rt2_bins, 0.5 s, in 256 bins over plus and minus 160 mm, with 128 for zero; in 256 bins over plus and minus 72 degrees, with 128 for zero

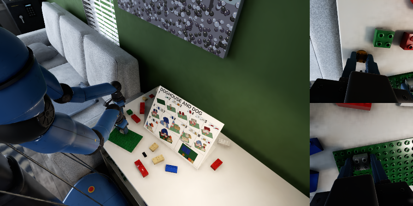R 417 107 25, 16 6 -99, 33 -94 0, 41. L 492 254 19, 0 0 -100, -13 -99 0, 25. Base. Camera 126 -548 978, 45 53 -72, 76 -65 0

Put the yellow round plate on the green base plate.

0 135 117 161 127 127 132 143 128 128 128 128 128 128 255 128 128 128
